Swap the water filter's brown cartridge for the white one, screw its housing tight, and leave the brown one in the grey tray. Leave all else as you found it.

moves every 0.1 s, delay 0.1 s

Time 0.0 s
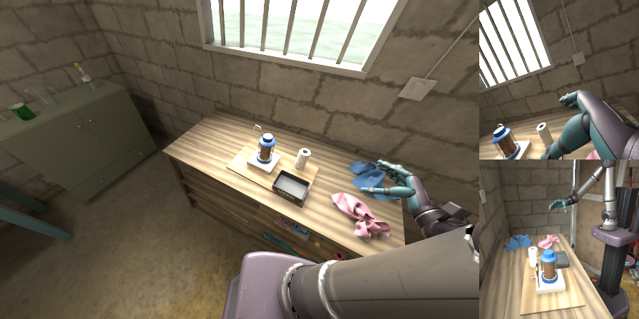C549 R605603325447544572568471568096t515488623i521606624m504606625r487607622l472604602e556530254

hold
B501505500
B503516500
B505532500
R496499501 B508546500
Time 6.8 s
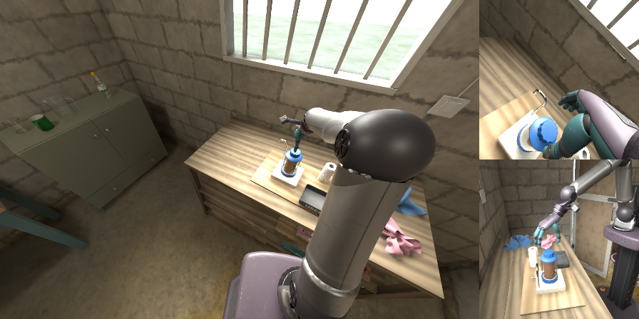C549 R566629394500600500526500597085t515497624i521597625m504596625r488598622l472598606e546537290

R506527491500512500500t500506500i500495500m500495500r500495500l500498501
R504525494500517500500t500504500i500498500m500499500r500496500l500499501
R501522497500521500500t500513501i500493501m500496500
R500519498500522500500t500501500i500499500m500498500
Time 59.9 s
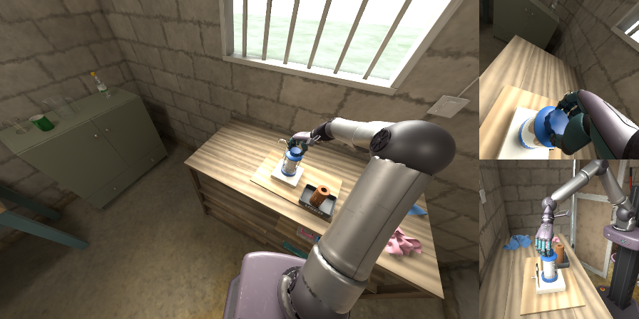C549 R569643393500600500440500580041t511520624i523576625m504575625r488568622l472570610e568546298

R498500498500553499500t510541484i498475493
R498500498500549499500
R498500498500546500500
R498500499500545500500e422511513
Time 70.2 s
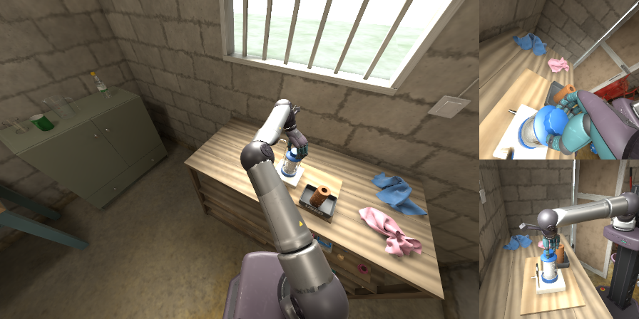C549 R569645393500600500576500435056t517513625i522585626m503583625r488577622l472580610e510585328

R501499498500438500500t499500500
R501499498500435500500r500501500l500501500e482453458
R501499497500434499500
R500500497501433499500
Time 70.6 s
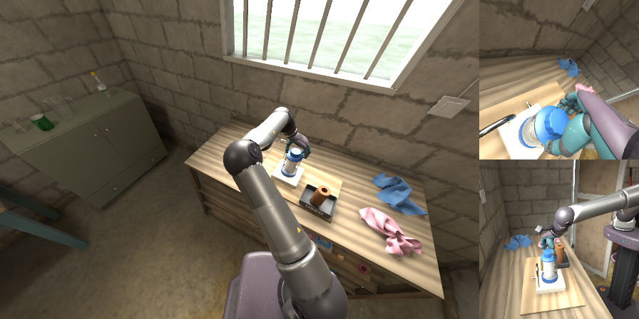C549 R570645393499600500599501487065t516506625i521587626m504587625r488587621l472588609e500572316

R501500497501434500500
R501500497501439500500
R501499498501445500500
R500497499502450500500e583462479
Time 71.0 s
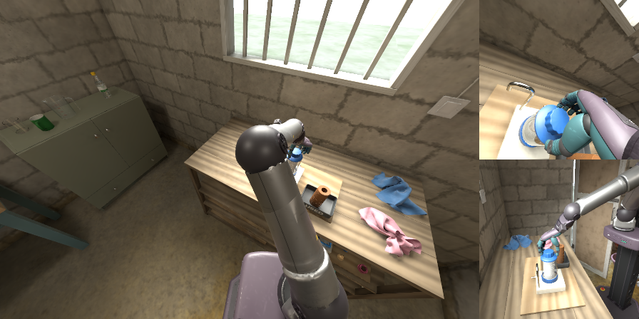C549 R570646392499600498576502565065t515507625i521587626m504586626r488587622l472589609e512552305

R500496499502453500500e583473481
R501496499502454500500e579483484
R502496499501455500500e574492488
R502496499501454501500e572500491
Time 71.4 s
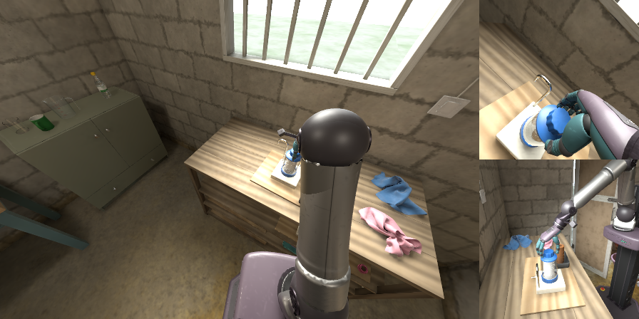C549 R569646392500600498530501595065t515507625i521587626m504586626r488587622l472589609e538542299

R502496500501452501500e568507495
R502496500502448502500e565514500
R502497500501442502500
R502497500501437502500
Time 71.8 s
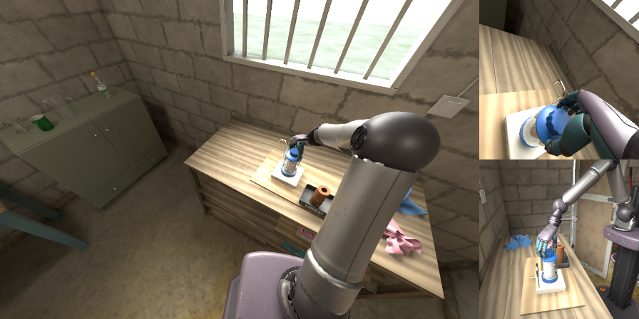C549 R569645392501600498476502597065t515507625i521587626m504586626r488587622l472589609e560543297

R503498500501434502500
R503498499501434502500
R503499499500434501500
R503499499500435501500
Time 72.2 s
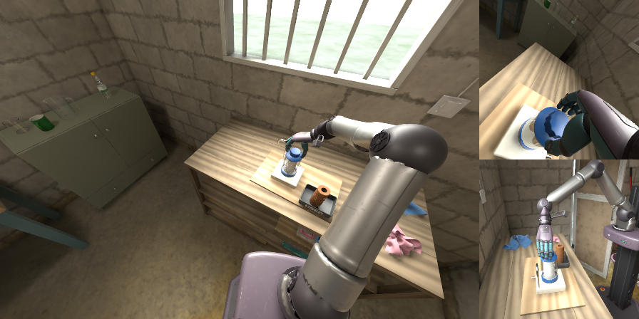C549 R569645393501600500417501556065t515507625i521587626m504586626r488587622l472589609e575553303

R502499499499436501500
R502499499499443501500
R501499498499454500500
R501500498499468500500
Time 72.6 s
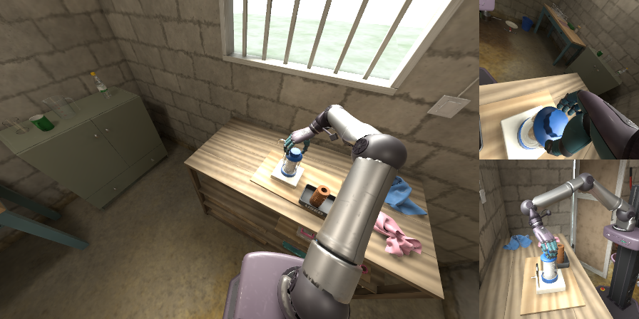C549 R569645393500600501401500487065t515507625i521587626m504586626r488587622l472589609e579570317

hold
hold
hold
hold
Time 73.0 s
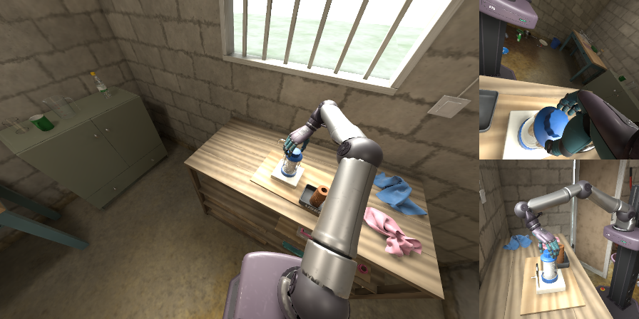C549 R570645392500600500408500460065t515507625i521587626m504586626r488587622l472589609e577577322

hold
R501499499500501500500t500511500i500490500m500488500r500488500l500488500
hold
R501499499500502500500t500511500i500490500m500488500r500488500l500490499
Rt500510500i500487500m500492500r500489500l500490500
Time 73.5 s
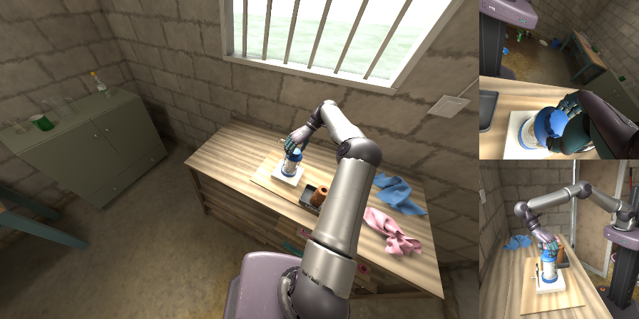C549 R570645393500600500408500460053t515512625i521581626m504580626r488580622l472581610e577577322

Rt500499499i500498499m500499499r500495500l500495500
R501499499501502500500t501515497i499491498m500495498
R501500499501510500500t502532491i499483496m500491497
R501499498501521500500t504542485i499476494m500487496
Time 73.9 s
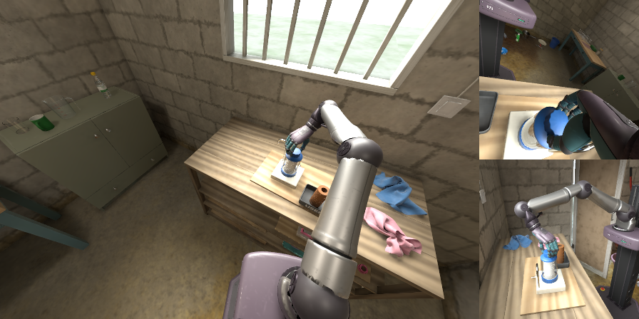C549 R570645393500600500408500462044t515517624i521576626m504576626r488569622l472571609e577577322

R500499498500536500500
R499499498500549500500t505541484i499473492m501483495r500497500l500497500e504458467
R499499498500560500500t504534489i499476494m501485496
R499499498500565500500t503529491i499479495m500487496
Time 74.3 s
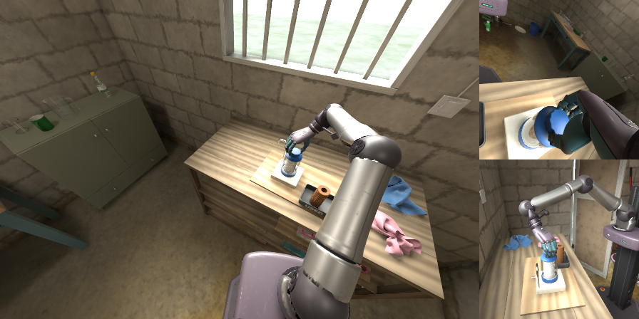C549 R570645392500600500400500494041t515520624i522576626m504576626r488569622l472571609e580568315

R499499498500568500500t504534489i498478494m500486496
R500499498501569500500t505538487i498476494m500485496
R500500498501569499500t506542484i498474493m501484496
R500500498501568499500
